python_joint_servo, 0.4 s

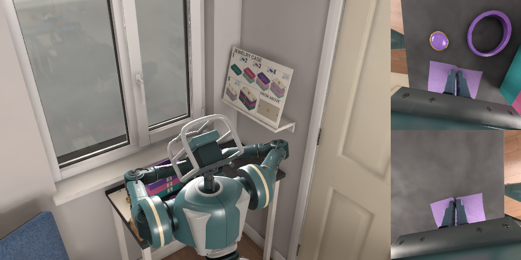R joints 85 57 -98 117 -98 80 146, 394 -228 13, 0 1 -100, -100 -10 0, 5. L joints 82 -3 -95 86 82 -86 5, 377 -103 13, 0 0 -100, 100 10 0, 5. Torso joints 256. Base. Camera -859 457 1240, 78 -36 -52, -43 -90 -2
right.servo_j([1.486, 0.997, -1.709, 2.048, -1.709, 1.399, 2.540])
right.gripper.move(0.005)
left.servo_j([1.434, -0.045, -1.650, 1.508, 1.437, -1.493, 0.089])
left.gripper.move(0.005)
torso.move(0.256)
base.move(0.000, 0.000, 0.000)

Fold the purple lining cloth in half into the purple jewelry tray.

right.servo_j([1.485, 0.996, -1.708, 2.044, -1.707, 1.399, 2.537])
right.gripper.move(0.007)
left.servo_j([1.434, -0.045, -1.650, 1.508, 1.436, -1.494, 0.090])
left.gripper.move(0.000)
